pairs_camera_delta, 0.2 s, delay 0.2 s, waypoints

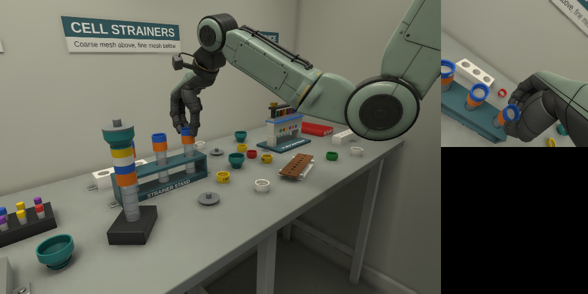R -91 -52 674, 2 94 33, -62 -25 75, 32, tips 19 29 149, 31 81 150, 8 79 149, -14 52 67. Base. Camera 320, -3 -94 -33

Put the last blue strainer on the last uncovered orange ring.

position x=+1 y=-20 z=-6 grip=+16 thumb thumb_x=+0 thumb_y=-9 thumb_z=+0 index index_x=-1 index_y=+11 index_z=+0 middle middle_x=+0 middle_y=+11 middle_z=+0 ring ring_x=+0 ring_y=-2 ring_z=+5 | base forward=+0 left=+0 turn_left=+0.0
